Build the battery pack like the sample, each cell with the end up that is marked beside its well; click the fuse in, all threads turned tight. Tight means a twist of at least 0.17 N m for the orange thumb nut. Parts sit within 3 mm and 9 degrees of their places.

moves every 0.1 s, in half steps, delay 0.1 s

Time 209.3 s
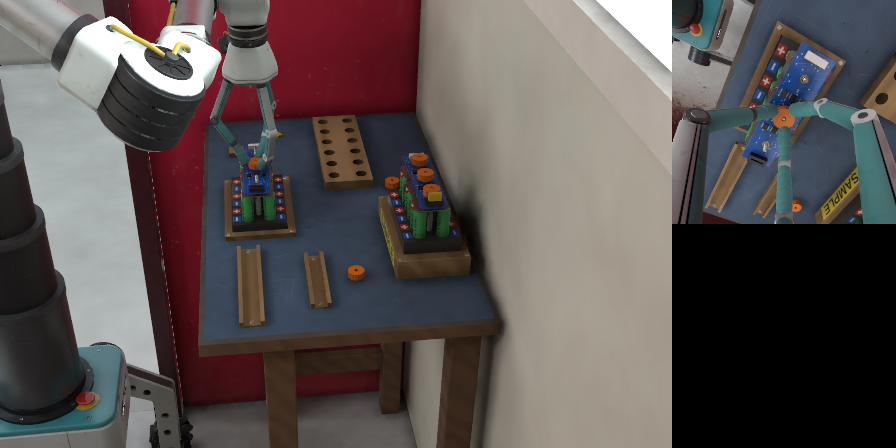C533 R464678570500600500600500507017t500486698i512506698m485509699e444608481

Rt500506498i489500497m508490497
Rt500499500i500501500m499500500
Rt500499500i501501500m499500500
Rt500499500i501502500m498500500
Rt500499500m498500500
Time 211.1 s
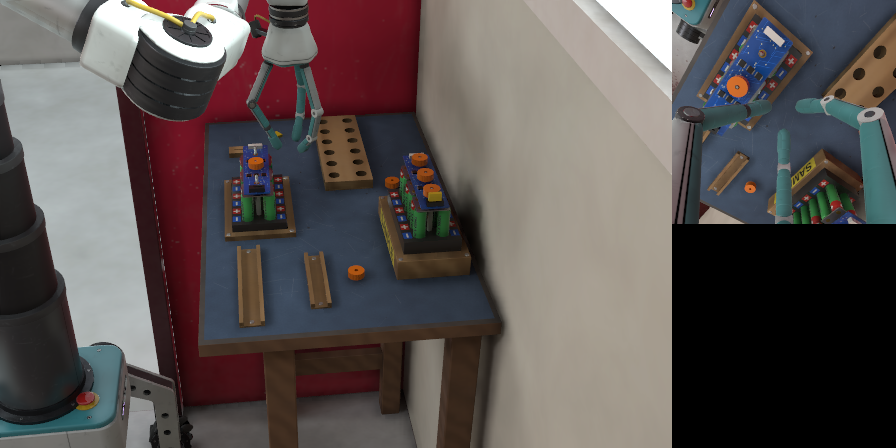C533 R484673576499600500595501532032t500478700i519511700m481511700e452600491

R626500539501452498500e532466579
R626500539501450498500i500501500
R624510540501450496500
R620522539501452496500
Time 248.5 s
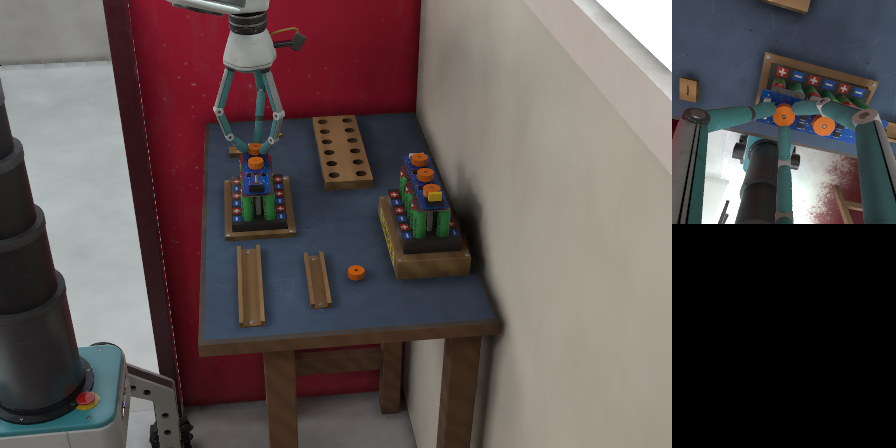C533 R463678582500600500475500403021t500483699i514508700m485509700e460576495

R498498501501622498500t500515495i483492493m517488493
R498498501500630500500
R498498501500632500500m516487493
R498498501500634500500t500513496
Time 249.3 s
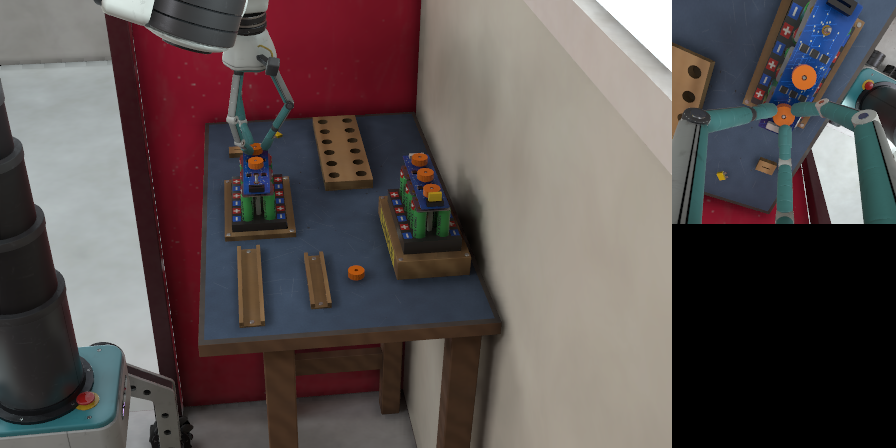C533 R463678582500600500402500518018t500485699i513508699m487509699e457587492

R499498502498634499500
R499498502500632500500i484490494m515486493
R499496502500632500500e488532492
R499498502500634500500
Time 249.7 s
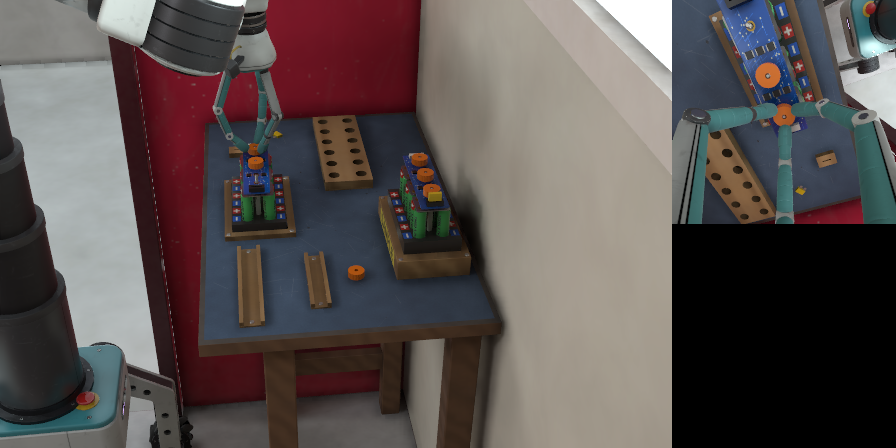C533 R463678582500600500444500583018t500485699i514508699m487509699e455593491

R499498502500634500500
R499498502500634500500i483491493m514485493
R498498501500634500500
R498498501500634500500e482536497
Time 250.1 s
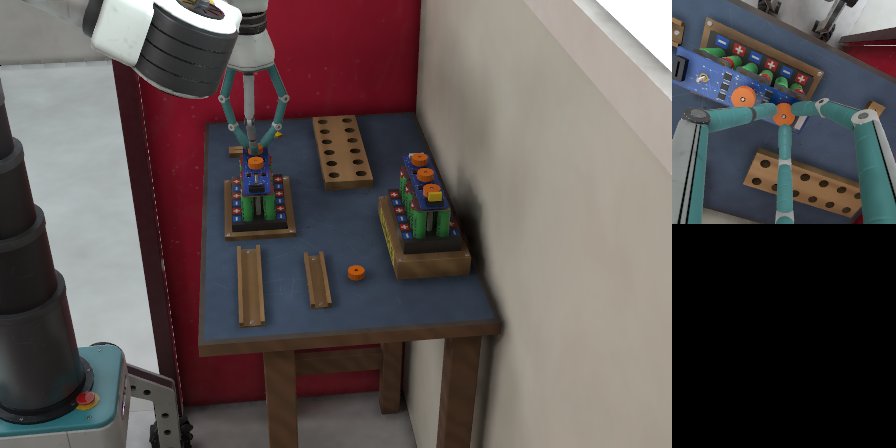C533 R463678582500600500520500598018t500485699i514508699m487509699e452600491

R499498502500634500500
R499498502500634500500
R498498501500634500500
R498498501500634500500
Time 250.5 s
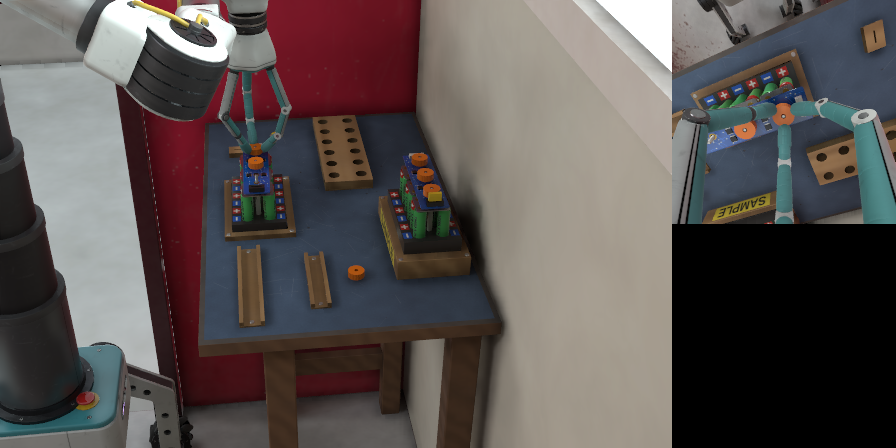C533 R463678582500600500584500554018t500484699i514507699m487508699e449607492

R498498501500632500500m513484494e476540504
R498496501500628500500
R497496503498604499500i482494493m512483493
R499498504500578500500i480496494m512487494
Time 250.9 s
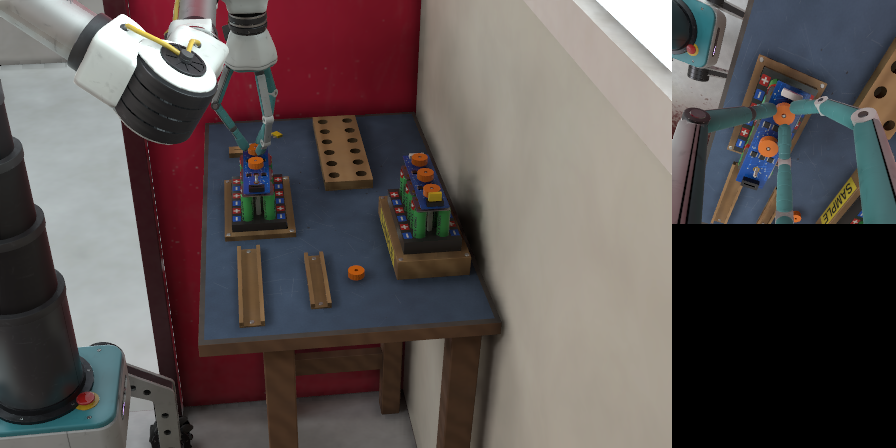C533 R463678581500600500598500481018t500485699i516505699m487506699e445614493

R499500504501556498500t500511496i481497494m510490495
R499504502500548500500t500507498i487496496m513497496
R499504502498544499500t500508497i486496495m514495495
R499498502500486500500t500509497i484496494m515494494
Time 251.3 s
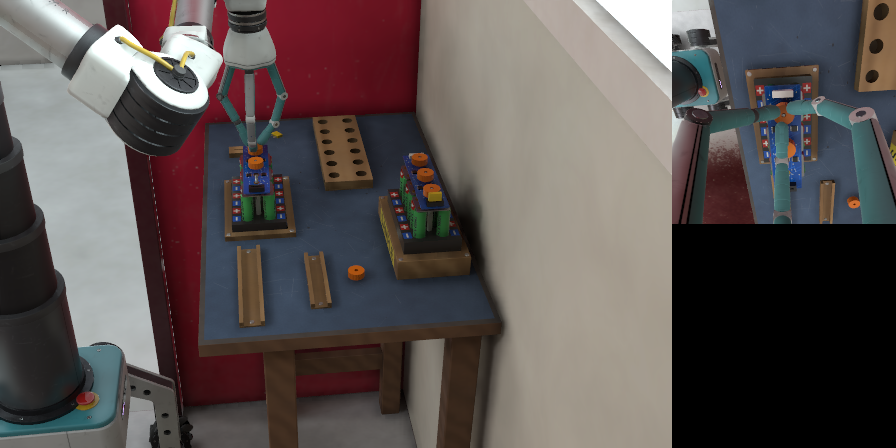C533 R463677582500600500585500448012t500489697i514502698m489505698e442617494

hold
hold
hold
hold
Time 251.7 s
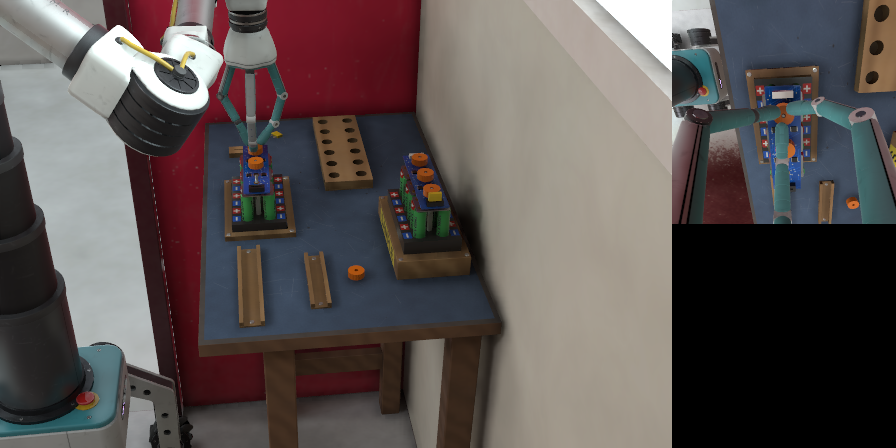C533 R463677582500600500589501455012t500489697i512503698m487504698e443616493

R498498499500490500500t500507498i486496495m515494495
R498498499500476500500t500500499i494501498m507499498
R498498499498436499500t500492502i504506501m497505501
R498498501499396498500t500489502i507508501m494507501e524458490
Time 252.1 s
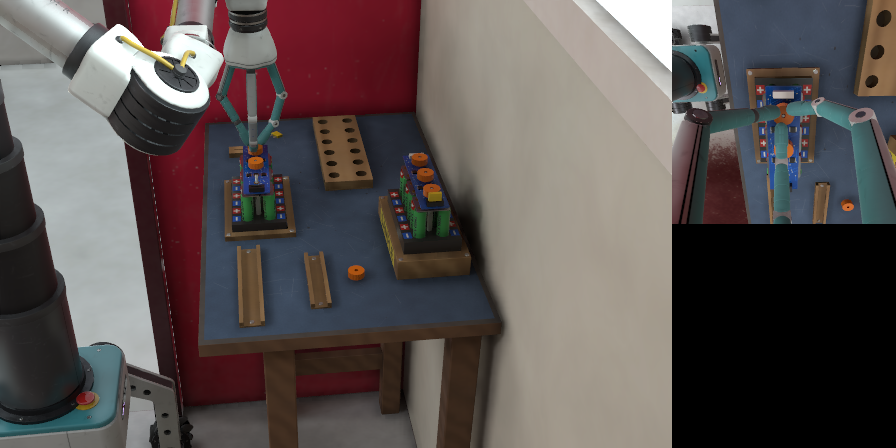C533 R463677582500600500593501463012t500488697i512504698m488504698e444615493

R498498501501366498500t500491502i508508502m491508502
R498498501500356500500i505504501m495503501
R496498501500354500500i501501500m499501500
R497498503500354500500i500499500
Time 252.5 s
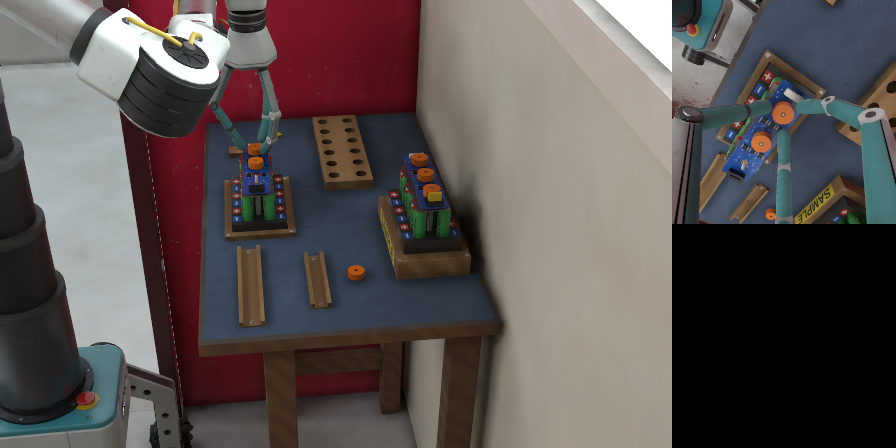C533 R463677582500600500592500538033t500478699i520512700m480511700e449607491

R497498503500352500500e524450494
R498498501500352500500
R498498501498352499500
R498498501498360499500
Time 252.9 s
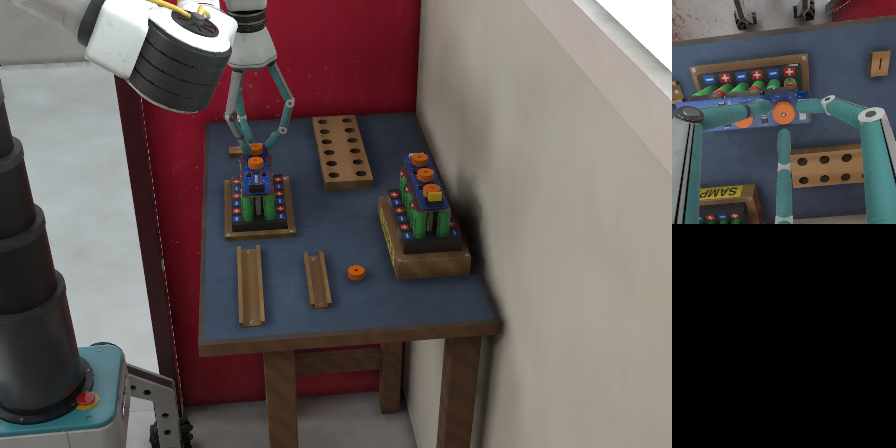C533 R463677582500600500530500596032t500478699i519511700m481511699e452599491

R498498501500402500500
R498498501500448500500
R498502501
R498506501
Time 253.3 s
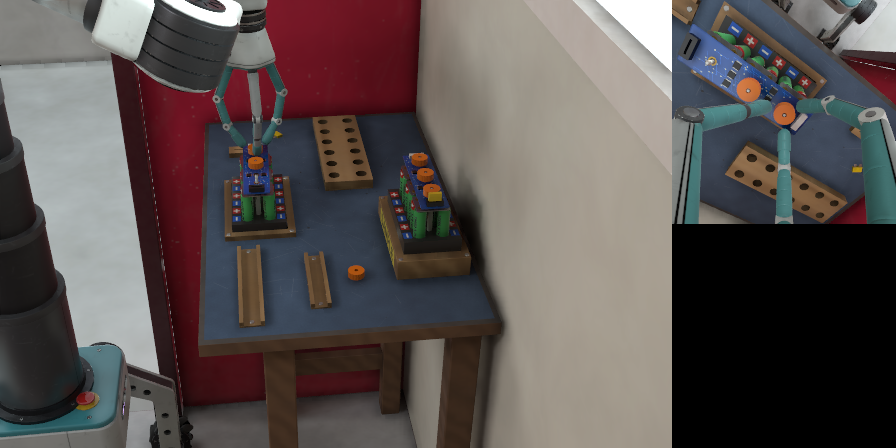C533 R463677582500600500476500597032t500478699i519511700m481511699e454595491

hold
hold
R498500501
hold
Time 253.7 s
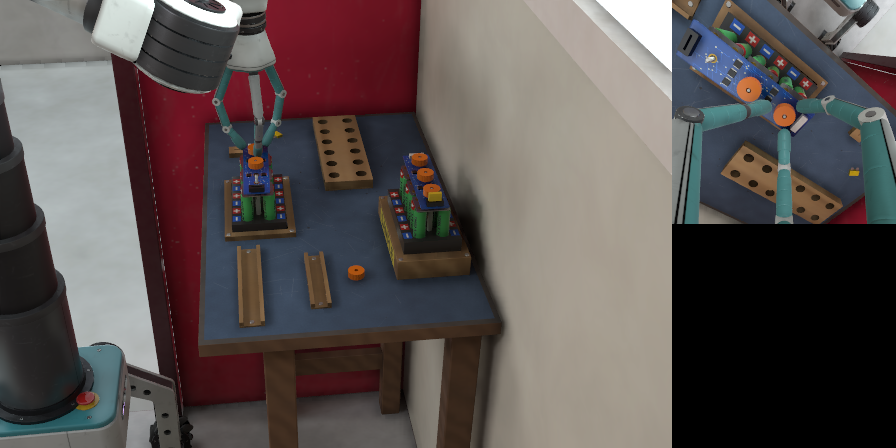C533 R463678582500600500476500597032t500478699i519511700m481511699e454596491

hold
Rt500505500i496498500m504497500
Rm508495500
Rt500505500i496498500m504498500
Rt500505500i496498500m500500501
Ri499500500m499500500
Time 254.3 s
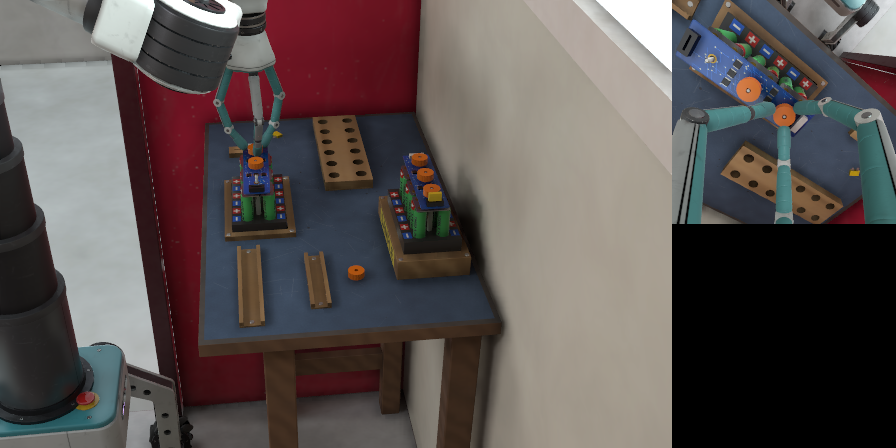C533 R463678582500600500476500597022t500484700i515509700m484509700e454596491

Rt500506497i491495496m511494496
Rt500513494i481489492m522488491
Rt500519492i474484488m528484487
Ri475485489m526485488
Rt500516495i480487491m521487491
Rt500512496i484489493m518489493
hold
R498496501500502500500
R498498501500508500500
R498498501500516500500
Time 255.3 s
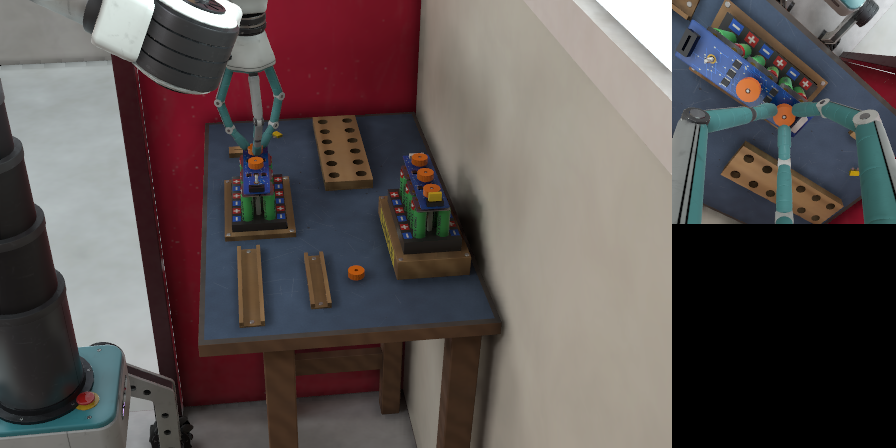C533 R463678582500600500477500597018t500485698i514509699m487508699e454596491

R498498501500524500500
R498496501500530500500
R498496501500532500500
R498498501500534500500i482491493m516487493e499502498
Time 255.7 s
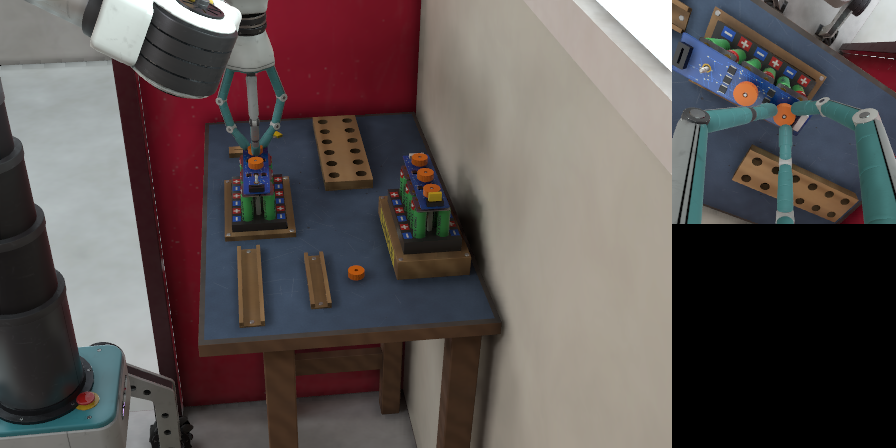C533 R463678582500600500493500600018t500485698i515507699m488510699e453598491

R498498501500534500500t500515495i479491492m517484492
R496496501498534499500t500517494i475490490m519482490
R496496501500534500500t500519493i472490489m520479489
R496498501500530500500m519478489
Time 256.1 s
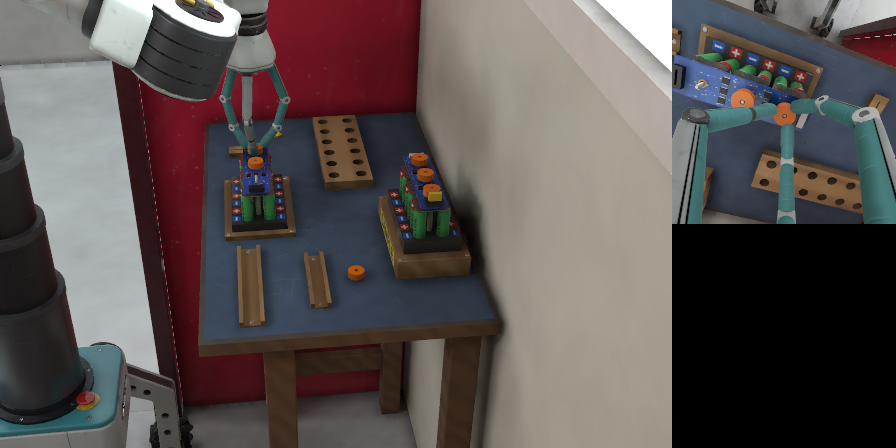C533 R463678582500600500513500599018t500485698i516505699m490511699e453598491

R496496501500522500500i471492489m518477489
R498496501500516500500m518476489
R498496501500512500500
R498496501500512500500i470493489m517475489
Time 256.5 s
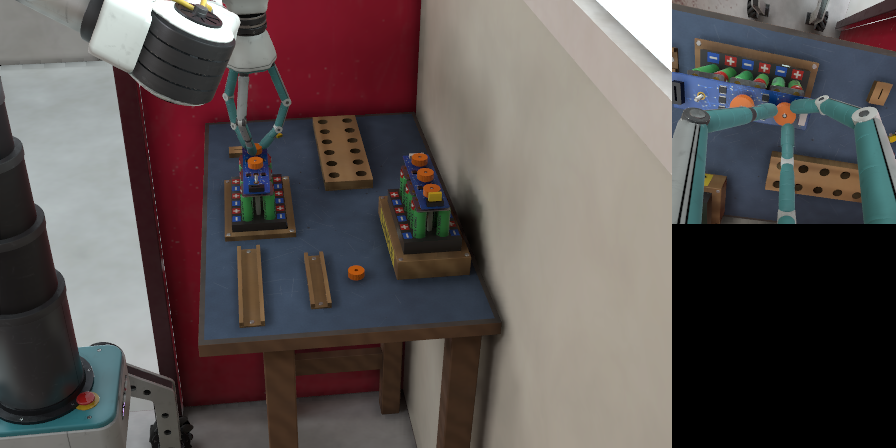C533 R463678582500600500524500597018t500485698i516505699m490511699e452599491

R498496501500512500500
R498498501500498500500i470494489m516474489
hold
Ri469495489m516473489
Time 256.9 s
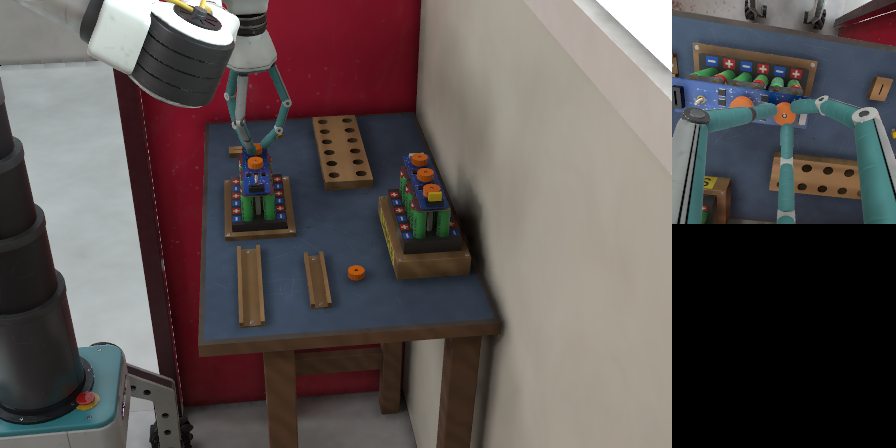C533 R463678582500600500525500597018t500485698i516506699m489509699e452600491

hold
Rm522488490
Rt500513496i478493492m518492493
Rt500504499i492497498m506497498
Rt500499500i501500500m499499500
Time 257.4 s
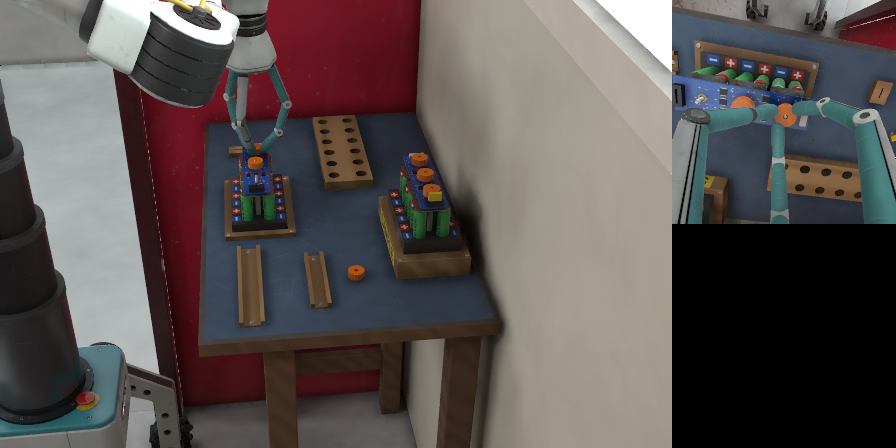C533 R463678581500600500524500597018t500486698i515508699m486501698e452600491

Rt500499500m498500500
Rt500499500i500501500m498500500
Rt500498500i501502500m498501500
Rt500497500i503502500m497501500
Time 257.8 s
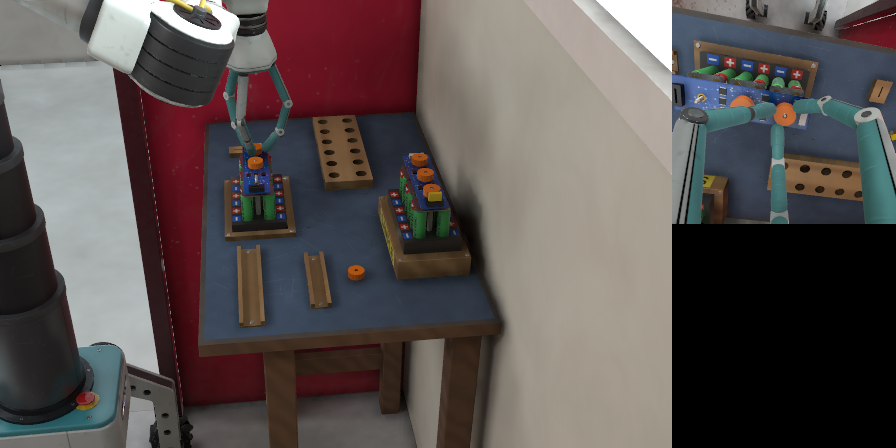C533 R463678582500600500524500597023t500483698i517509700m483501699e452600491

Ri502502500m498501500
Rt500498500m497505500
hold
R498494501
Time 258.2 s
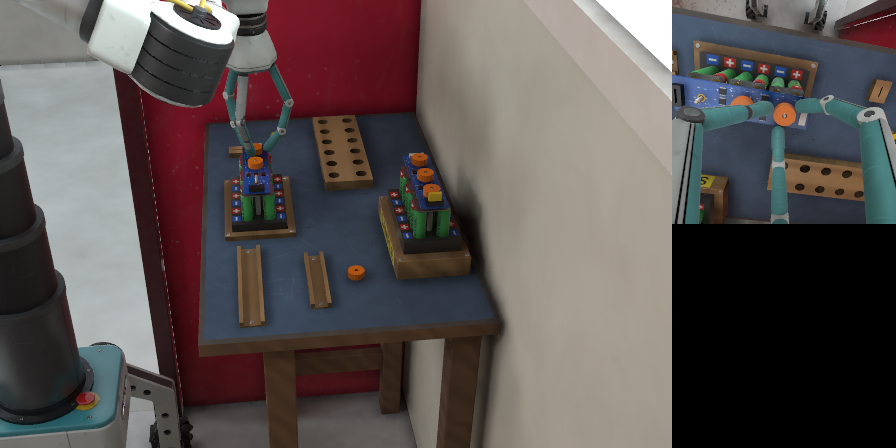C533 R463678582500600500524500597029t500480698i519510699m480506699e452600491

R498482501
R501466496m500501500
R521462468500494500500t500499501m501503501
R543468433500488500500t500498501m501504501
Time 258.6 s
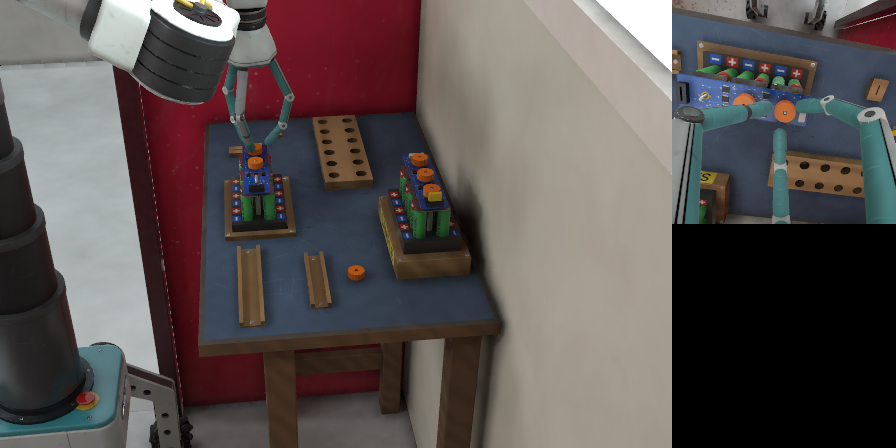C533 R464674580500600500524500597030t500479699i519510700m479508699e452597489

R564482404500484500500
R572492391498482499500
R575498388498480499500i500501500m500501500
R576498388498480499500e474466422
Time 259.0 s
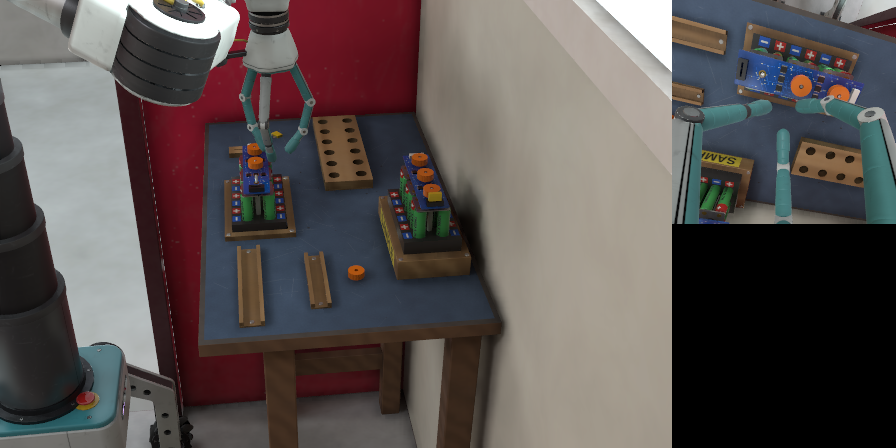C533 R476672563500600500513500599032t500478699i519511700m480511700e449592475

R575500386500480500500e471468426
R577500386500480500500e471468432
R575500386500480500500
R575502388499480498500
